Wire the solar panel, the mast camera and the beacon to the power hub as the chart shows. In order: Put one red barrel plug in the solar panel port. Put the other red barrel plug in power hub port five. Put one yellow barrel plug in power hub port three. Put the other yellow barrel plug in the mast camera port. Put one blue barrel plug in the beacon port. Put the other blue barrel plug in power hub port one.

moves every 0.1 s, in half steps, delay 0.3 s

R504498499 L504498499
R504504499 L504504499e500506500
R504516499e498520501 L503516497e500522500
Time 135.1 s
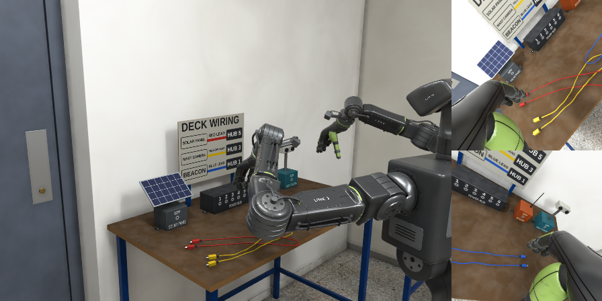C512 R604591650500600500457500590096t515488623i521606624m504606625r487607622l472604602e687568621 L522599559500600501543501410096t515512623i521394624m504394625r487393622l472396602e523583468

R502534499e498534501 L503532497e498548507
R502546499e500542500 L501546497e497568511
R504548499e500546500 L502548499e498564507
R504544499e500546500 L504546499e501550502
R504536499e498540501 L503536497e499536498
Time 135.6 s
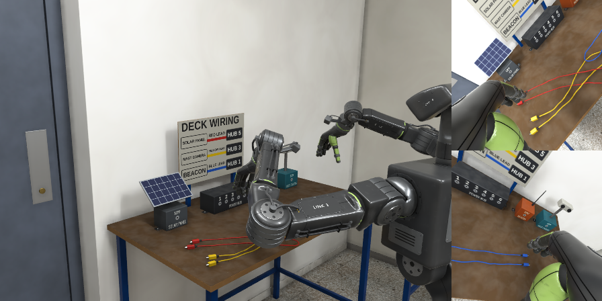C512 R604596650500600500457500590096t515488623i521606624m504606625r487607622l472604602e687572621 L522605559500600501543501410096t515512623i521394624m504394625r487393622l472396602e522588469

R504522499e496532499 L503522497e501508491
Re495516497 Le503488489
hold
R502498499
hold
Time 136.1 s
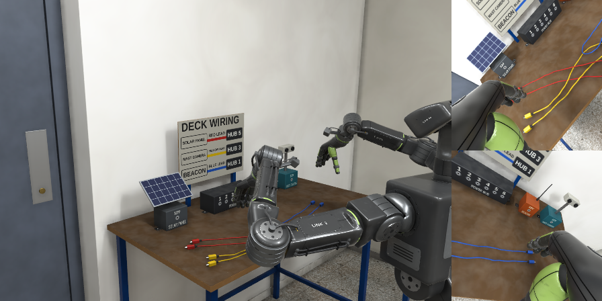C512 R604606650500600500457500590096t515488623i521606624m504606625r487607622l472604602e687584621 L522615559500600501543500410096t515512623i521394624m504394625r487393622l472396602e522600469

L503500501
B500502501
B502509505
B504519512
B506531519
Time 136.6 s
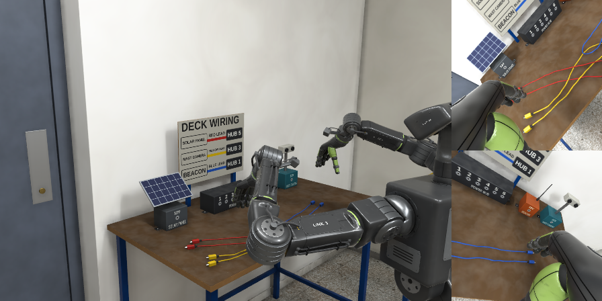C512 R604606650500600500457500590096t515488623i521606624m504606625r487607622l472604602e687584621 L522615559500600501543501410096t515512623i521394624m504394625r487393622l472396602e523598468

B507541525
B508548530
B509553533
B510556534
B510556534
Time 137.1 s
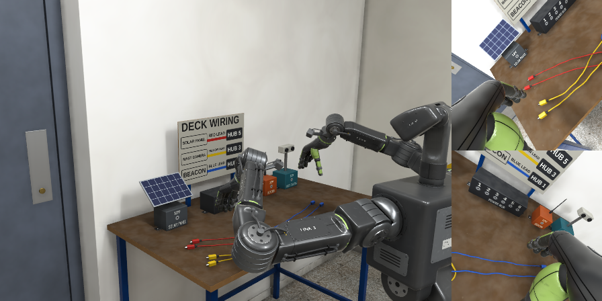C512 R580607643500600500451500587096t515488623i521606624m504606625r487607622l472604602e669584619 L505615547500600501549501413096t515512623i521394624m504394625r487393622l472396602e513598458

B509553533
B508547530
B507540525
B505531519
B503520512
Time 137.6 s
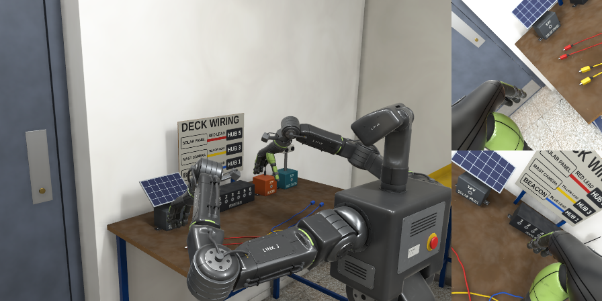C512 R535606623500600500441500580096t515488623i521606624m504606625r487607622l472604602e626584612 L472615519500600501559501419096t515512623i521394624m504394625r487393622l472396602e492598432

B502509505
B503507504
B507514510
B512526517
B517537524
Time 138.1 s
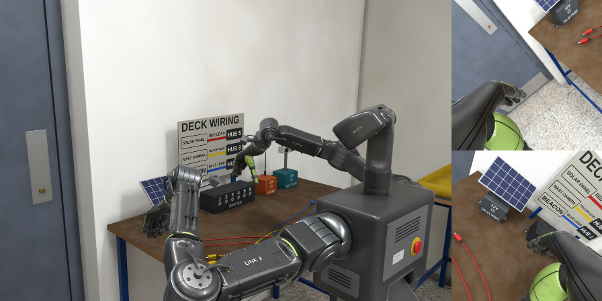C512 R518606614500600500436500577096t515488623i521606624m504606625r487607622l472604602e607584606 L460615506500600501563501423096t515512623i521394624m504394625r487393622l472396602e483598418

B520546530
B522553534
B523555535
B523554535
R508496500 B522551534
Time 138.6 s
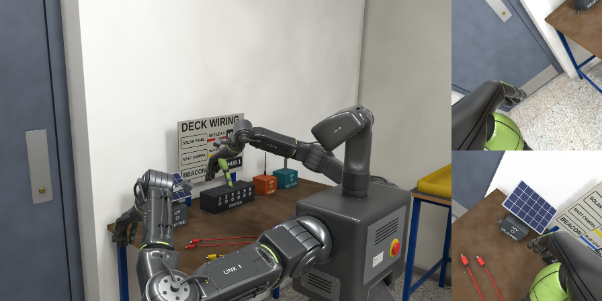C512 R488606601500600500430500572096t515488623i521606624m504606625r487607622l472604602e581584601 L440615490500600501570501428096t515512623i521394624m504394625r487393622l472396602e472599405

B520547531
B517540526
B513529519
B508518512
hold
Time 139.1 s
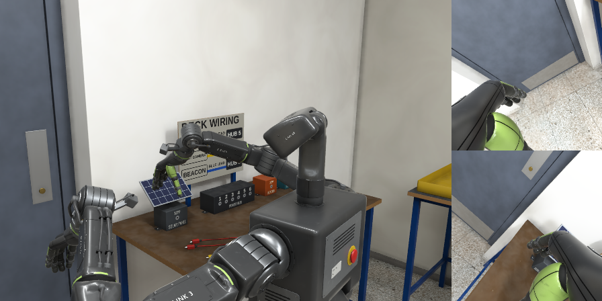C512 R447606577500600500422500562096t515488623i521606624m504606625r487607622l472604602e538584589 L413615460500600501578501437096t515512623i521394624m504394625r487393622l472396602e455598381

hold
hold
hold
hold
hold
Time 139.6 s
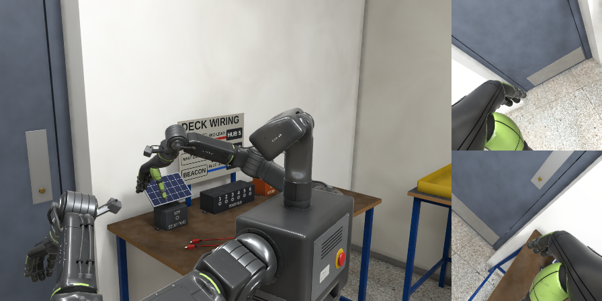C512 R439606572500600500420500560096t515488623i521606624m504606625r487607622l472604602e526584585 L408615453499600501580501440096t515512623i521394624m504394625r487393622l472396602e450598372

hold
hold
hold
hold
hold
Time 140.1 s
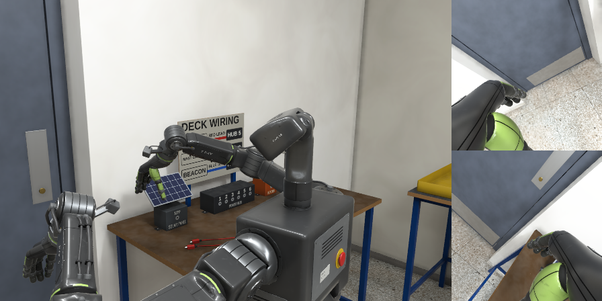C512 R438606571500600500420500560096t515488623i521606624m504606625r487607622l472604602e525584584 L407615453500600501580501440096t515512623i521394624m504394625r487393622l472396602e450598373

Ri499500500m500491500r500498500
Ri497500500m500470494r500475500l501490505
Ri495500500m501448474r501445484l504460505
Ri495500500m502451454r502442458l507438483
Rm502472458r502465448l506450456
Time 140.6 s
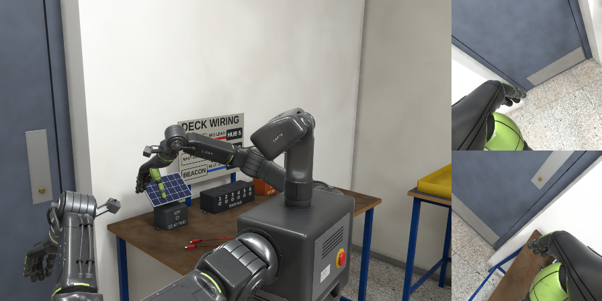C512 R438606571500600500420500560096t515488623i520606624m504600625r487604622l472604602e525584584 L407615453500600501580501440096t515512623i521394624m504394625r487393622l472396602e450598373

Rr501489464l503478457
Rr501499485l500499478
Rl500501494
R505500503t500504501i500492501l500501496 L504496499
R518510511495506504500t500512502i500483502 L508480493
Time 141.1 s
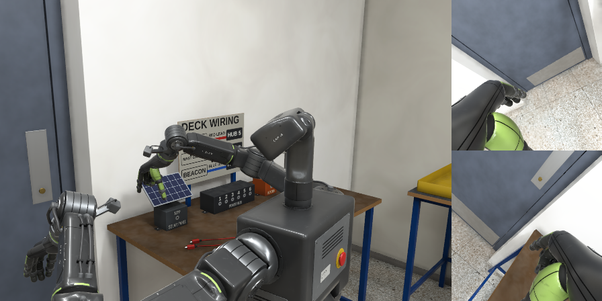C512 R438606571500600500420500560072t515488623i515605624m506544575r490540568l479538565e525584584 L407615453500600501580501440096t515512623i521394624m504394625r487393622l472396602e450598373

R533524525490512509500t500514501i500484501 L513462488
R548538540485518513500t500512500i500487500 L519440481e521446485
R559546549482520516500t500510500i500488500 L525426478498500501500e524442484
R563550550481522519500t500512500i500488500 L523434478e520450492
R563552548483522518500t500512500i500488500 L516454483e517466493
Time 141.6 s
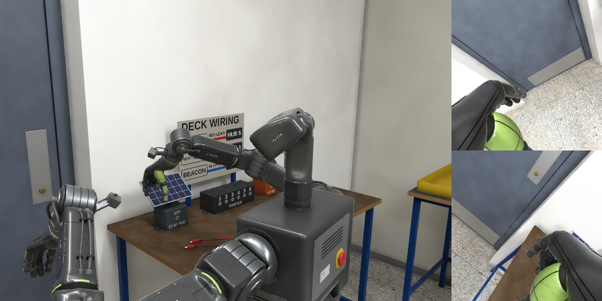C512 R442610575496600495424500565050t515501625i515588625m506543575r490540566l478539560e529587587 L409610451500600501580501440096t515512623i521394624m504394625r487393622l472396602e451597372

R560552546483522520500t500510500i500495500 L507474489e508484498
R561552548483522520500t500509500i500495500 L503490497
R561552548485522519500t500498500i500498500
R563552548488522521500t500503499i501491499m500500499r500500499l500500499
R565552547488522523500t500505500i500498500m500501500r499500500
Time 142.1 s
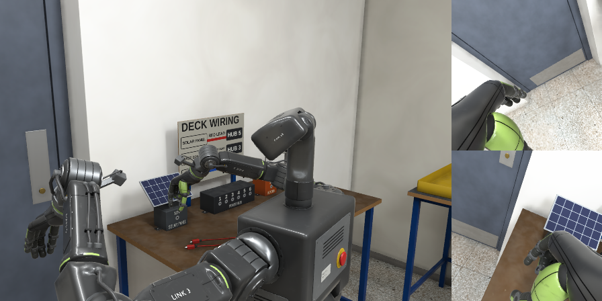C512 R457624588476595482439500579026t515517625i515573625m506543574r490540566l478539560e553600597 L413598447500600500580500440096t515512623i521394624m504394625r487393622l472396602e456586369

R563552548486524523500t500505500 L504498499
R562554546488524523500t500501500i500501500l501500500
R560556544490522522500t500502500i500501500
R552556539493518519500r501500500
R541558531495514516500m500499500
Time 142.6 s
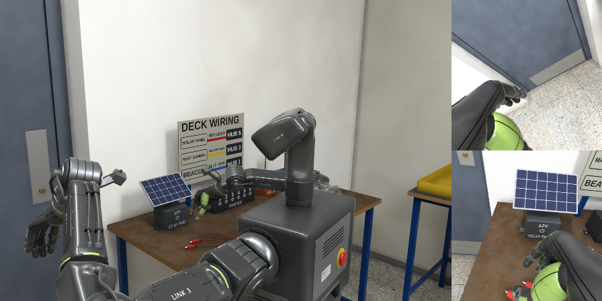C512 R473638601453585478458500591019t515523625i515569625m506544574r490540566l478539559e579609598 L413597447500600500580500440096t515512623i521394624m504394625r487393622l472396602e456586369

R524554518497508509500
R510546505
R502526499
R500508500
hold
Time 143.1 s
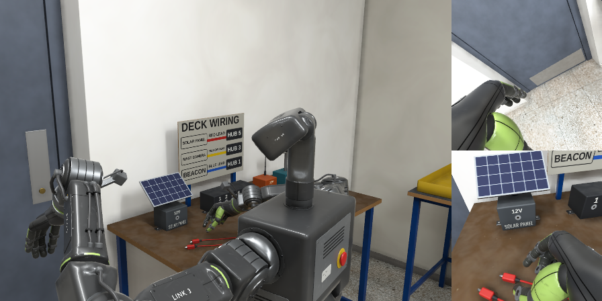C512 R483653608439577480469500595017t515524625i516569625m506543574r490540566l479539559e596611593 L413597447500600500580500440096t515512623i521394624m504394625r487393622l472396602e456586369

hold
hold
hold
R500496500
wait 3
R485506500501502502500
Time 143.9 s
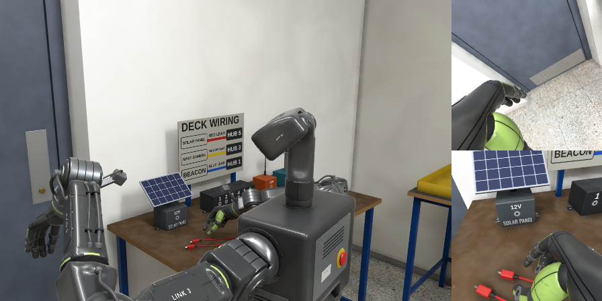C512 R482655608439577480469500595017t515524625i516569625m506543574r490540566l479539559e596612593 L413597447500600500580500440096t515512623i521394624m504394625r487393622l472396602e456586369

R469516501
R460522500500502500500 L500498500
R462524499500502500500
R475526499
R487526500
R496524499
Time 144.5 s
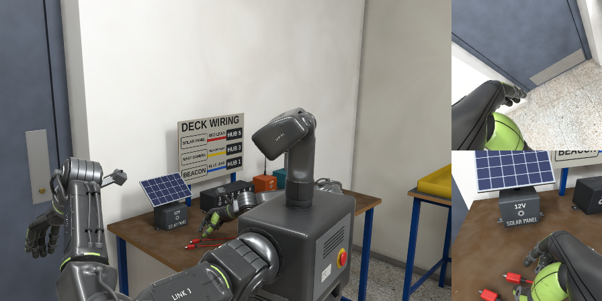C512 R477658609438576481471500596017t515524625i516569625m506543574r490540566l479539559e590615594 L413597447499600500580500440096t515512623i521394624m504394625r487393622l472396602e456586369

R502520499
R502512499
hold
Rt498500500
Rt498499500i499500500
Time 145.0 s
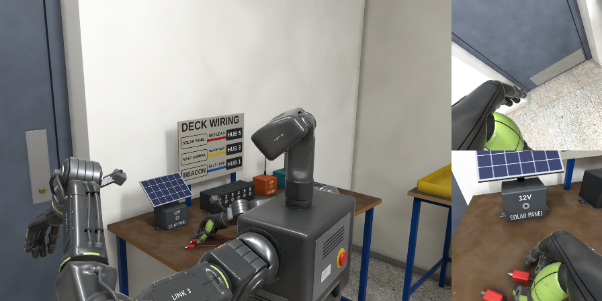C512 R473665608438576481471500596017t516525625i516569625m506543574r490540566l479539559e586620594 L413597447500600500580500440096t515512623i521394624m504394625r487393622l472396602e456586369

Rt498505500i499496500
R503502501
R503502501i500495500
Rt499505500i501494500
Rt499505500i501494500
Rt499506500i501494500
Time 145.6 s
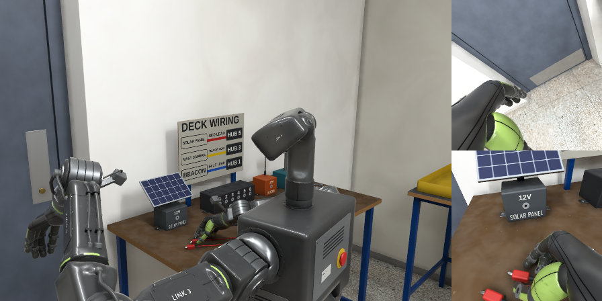C512 R473665609438576481471500596012t516528625i515567626m507543574r490540566l479539559e586620594 L413597447500600500580500440096t515512623i521394624m504394625r487393622l472396602e456586369

Rt498506500i500494500
Rt498506499i500494500
Ri500496498
R503502501t500511496i502490496m500500498r500501498l500500499
R503498501t500517494i503485494m500500497r500500497l500500497
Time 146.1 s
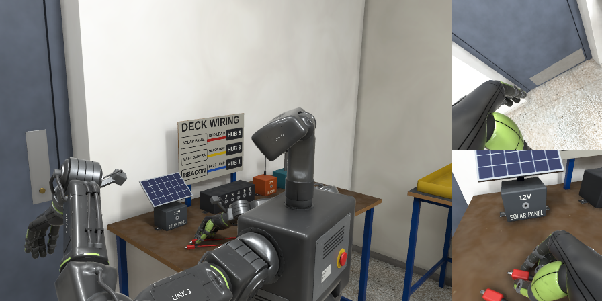C512 R473665608438576481471500596004t517533626i516559626m506543574r490540566l479539559e586620594 L413597447500600500580500440096t515512623i521394624m504394625r487393622l472396602e456586369

R503478501t500519493i503484494m500500497
R500454500t500513496i502488496m500500497r500500497l501500497
R500436500501502502500t500507498i500492498m500500497r500500497
R501428502501504502500m500500497l501501498
R495432506500514500500m500500497r499500497l500500498 L502498499
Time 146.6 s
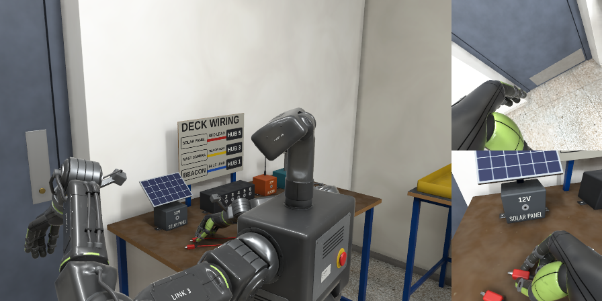C512 R473662609438576481471500596001t516535624i517558626m507543571r491540563l479539557e587619594 L413597447500600500580500440096t515512623i521394624m504394625r487393622l472396602e456586369

R493446513500526500500m500500497l500500498e473488508
R492470515498532501500t501509497i502491496m500500497r500501497l500501498
R493490517500534500500t501508498i502492497m500500497r500501498
R493500517500536500500t501510497i501491497m500501498l500501499
R491500518500536500500t501509497m500501498r500501499
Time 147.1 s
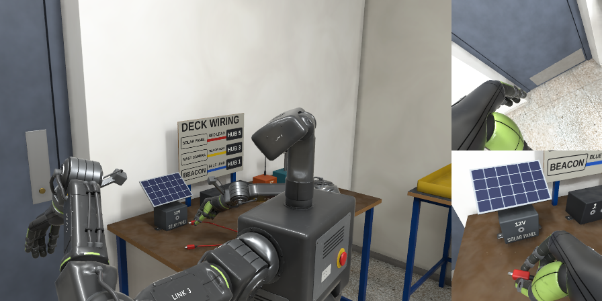C512 R472646611435576491485500599002t516534625i516559626m507543566r490540559l479540553e584614596 L413597447500600500580500440096t515512623i521394624m504394625r487393622l472396602e456586369

R491500518500536500500t501508498i501492498l500501499
R491502518500536500500r500502499
R492502515500536500500t501509498i502491497
R492502515499536498500
R491500518499536498500t501508497i501492497e440502495
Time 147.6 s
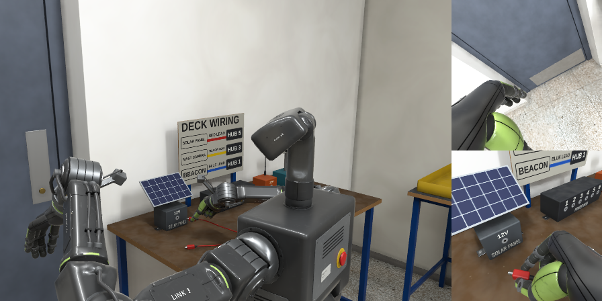C512 R470646617436576512518500598003t516534625i516559626m507545563r490542557l478542551e573618596 L413597447500600500580500440096t515512623i521394624m504394625r487393622l472396602e456586369

R491500518500536500500e441488497
R493500517502536499500e443480497
R491500518502536499500t501508498e441482493
R491502519500536500500e441480491
R489504520500536500500e442480489
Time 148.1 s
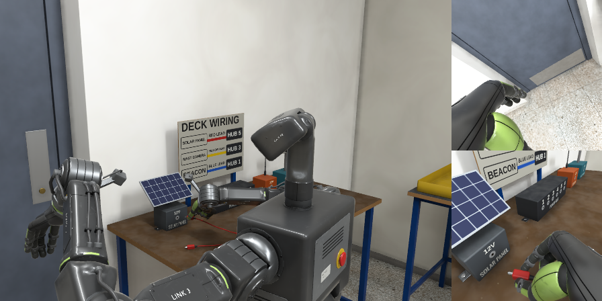C512 R467647622444576532550501587003t516534624i516558625m507545563r490543556l478542551e558619595 L413597447500600500580500440096t515512623i521394624m504394625r487393622l472396602e456585369

R485514526500532500500e441484485
R480526529500526500500e444488482
R479532527500514500500e457492484
R484528522500504500500t501510497i501491497e474492489
R493516513t501512496i502489496e488494495
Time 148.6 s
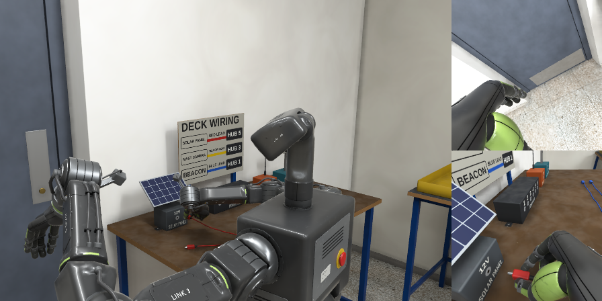C512 R463650629457576548575500567003t516534624i516558625m507545563r490543556l478542551e542614593 L413597447500600500580500440096t515512623i521394624m504394625r487393622l472396602e456585369

Rt501514496i502487496
Rt501512497i502489497
Rt501508498i501492498
Ri501492497
Rt501507498
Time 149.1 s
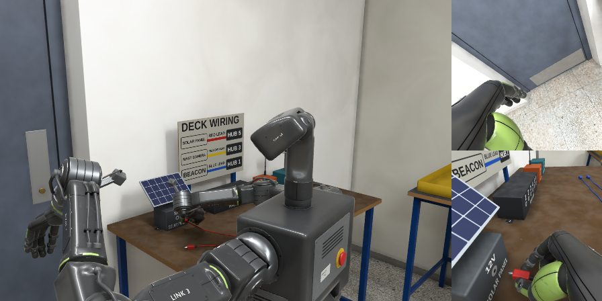C512 R460655632459576550577500563002t516535624i516558626m507545563r490543556l478542551e535612590 L413597447500600500580500440096t515512623i521394624m504394625r487393622l472396602e456586369

hold
R504500501
hold
hold
hold
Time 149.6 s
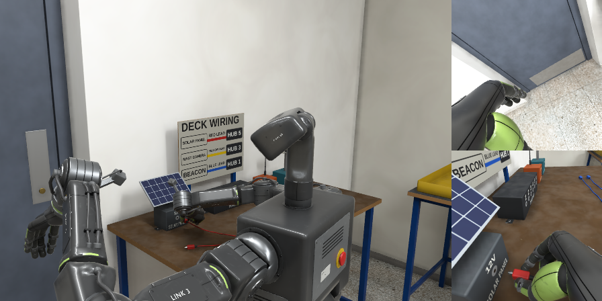C512 R460655632459576550577500564002t516534625i516559625m507544563r490543556l478542551e535612590 L413597447500600500580500440096t515512623i521394624m504394625r487393622l472396602e456586369

R494498506
R488498514500502500500e483488493
R486500515e481488491
R488498514e483486493
R489498512e485492492
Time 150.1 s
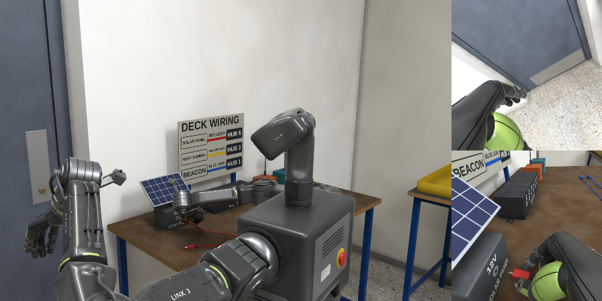C512 R459656633459576550577500564002t516534625i516559625m507544563r490543556l478542551e535612590 L413597447500600500580500440096t515512623i521394624m504394625r487393622l472396602e456586369

R491496513e487490493
R493498511e487490493
R495498510501500502500e488490495
R498498507
Rt502509497i502490497
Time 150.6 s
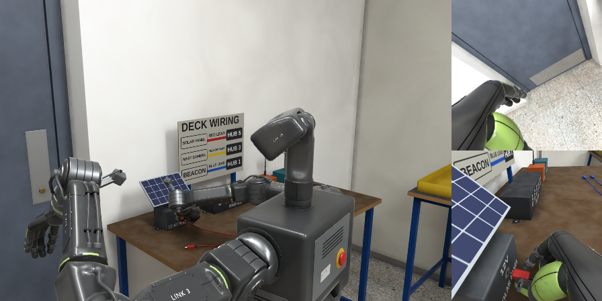C512 R456656637460577550578500563002t516534625i516559625m507544563r490543556l478542551e530609588 L413597447500600500580500440096t515512623i521394624m504394625r487393622l472396602e456586369

R499498503t503511497i502488496
Rt503513496i502486495
Rt503517494i503482493
R497498503t505527489i506472487m500500501
R495498504t506533484i507467482
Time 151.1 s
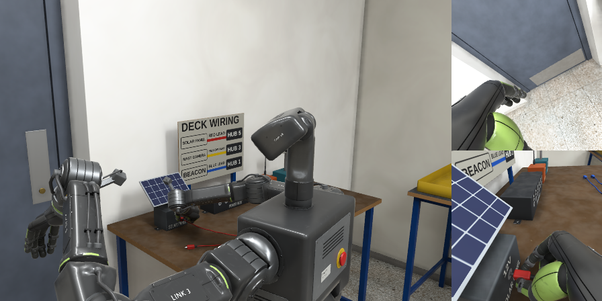C512 R455656638459576550578500563002t515535624i516559625m507544563r490543556l478542551e529608587 L413597447500600500580500440096t515512623i521394624m504394625r487393622l472396602e456586369

R492498502m500501500
R491500505i507467482
R489500505
R488500508
R485500511
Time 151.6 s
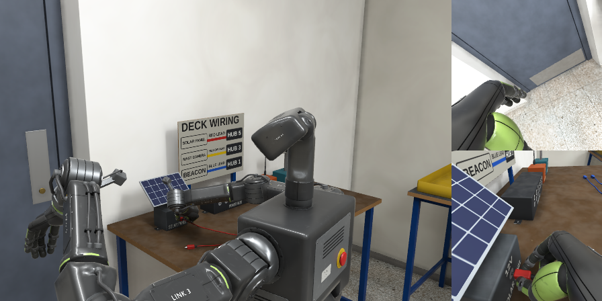C512 R454656638460576550578500563000t515536624i516559625m507545563r490543556l478542551e528608587 L413597447500600500580500440096t515512623i521394624m504394625r487393622l472396602e456586369

R483500512
Rt505531484r499500499
hold
hold
hold
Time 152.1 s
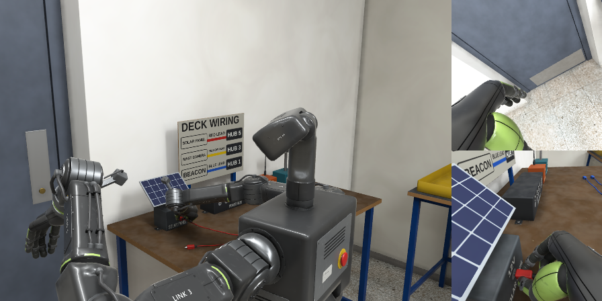C512 R454655639460577550578500562000t513538623i516560626m507545563r490543556l478542551e526608585 L413597446499600500580501440096t515512623i521394624m504394625r487393622l472396602e456586369

hold
R487504506
R486506509
R485506507
hold
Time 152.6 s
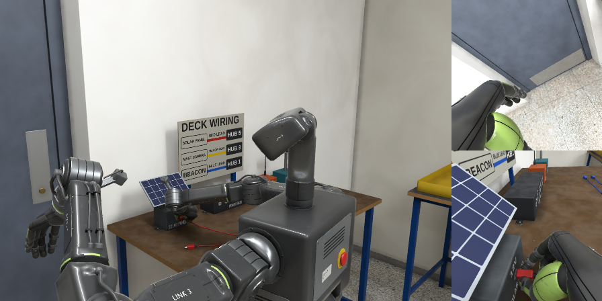C512 R453656639460577551578500562000t511539623i515560626m507545563r490543556l478542551e525608585 L413597446499600500580501440096t515512623i521394624m504394625r487393622l472396602e456586369

hold
R492504502t508527488i507467484m500500499r500501500
R498502501t507523490i506471487
R502500499t506521492i505474489
R503498497t505519493i505476490
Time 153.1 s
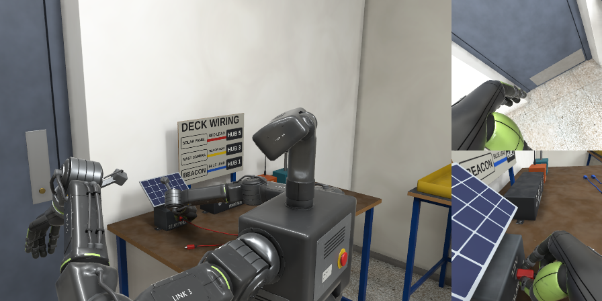C512 R453656639460576551578500562000t511539622i515560626m507545563r490543556l478542551e524608584 L413597446499600500580501440096t515512623i521394624m504394625r487393622l472396602e456586369

R503498497t504518493i504478491
Rt503518493i504479492
Rt503517493i504480492
Rt502511496i502486495
Rt501510497i501487496
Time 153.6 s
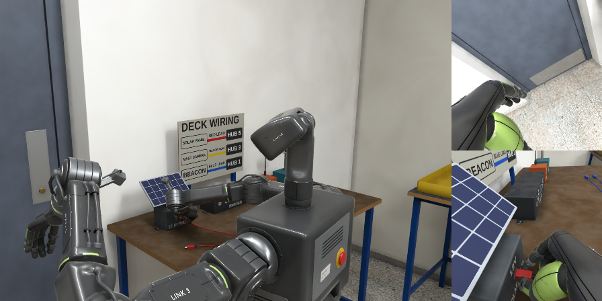C512 R453656639459576550578500563000t513537623i516560626m507545562r490543556l478542551e527608586 L413597447500600500580500440096t515512623i521394624m504394625r487393622l472396602e456586369

R500498500t500504499i500495499
R501496502500502500500t499500500i501501500
Rt500498500i500503500
R501498502t500496500i500504500
Rt502489500i500509499m500500502r500500503l500500502
Ri499507499m500498507r500498506l500499504
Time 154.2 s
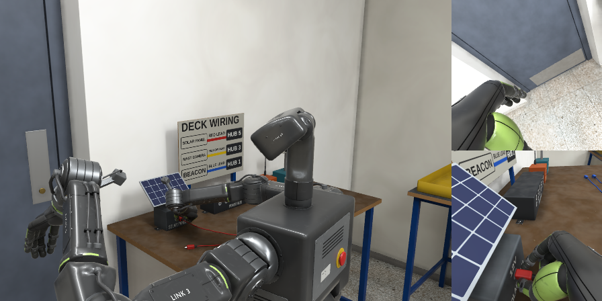C512 R453656639460576551578500562003t512536624i516562626m507545562r490543556l478542551e526608586 L413597447500600500580500440096t515512623i521394624m504394625r487393622l472396602e456586369

Ri499504499m500499506r500496505l501497504
Ri499500500m499500506r500498505l501498505
Rm499500506r500499504l500500503
R504498501m500499504r500501503l500500503
Rm500500502r500500502
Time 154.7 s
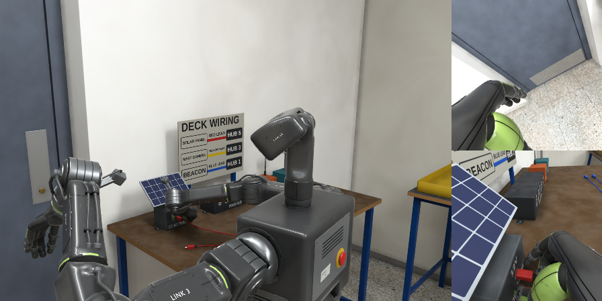C512 R453656639460576551578500562017t514525624i515570625m507544568r490540562l479540555e526608586 L413597447500600500580500440096t515512623i521394624m504394625r487393622l472396602e456586369

Rt501500501m500500501
Rm500500501
hold
R505488496
R510470493
R511456480500496500500
R507452460500490500500
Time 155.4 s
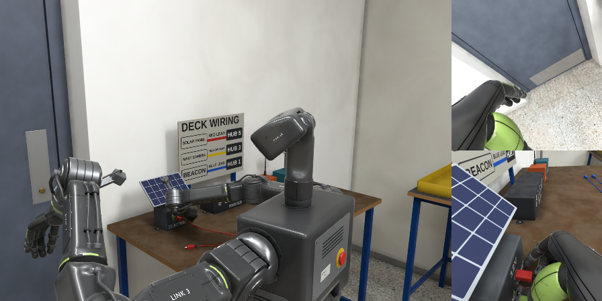C512 R453656639460576551578500562017t515524625i515570625m506543574r490540566l478539559e526608586 L413597447500600500580500440096t515512623i521394624m504394625r487393622l472396602e456586369

R498460438500484500500
R487478423500478500500l500500501
R475490413500474500500e505486503
R472494410500472500500e493480498
R474494408498472501500e491480497
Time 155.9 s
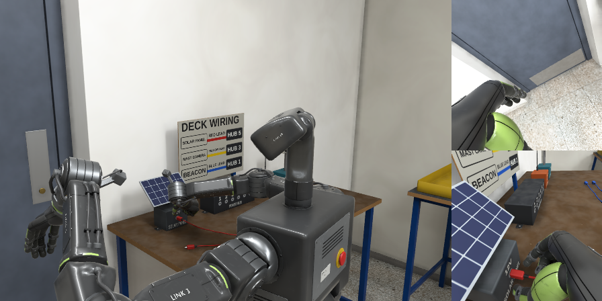C512 R454646630456576548574500568017t515524625i515570625m506543574r490540566l478539559e531603589 L413597447500600500580500440096t515512623i521394624m504394625r487393622l472396602e456586369

R474496410498472501500e487492493
R475496411500470500500
R475494411499470498500
R477494419499474498500
R482494436500480500500
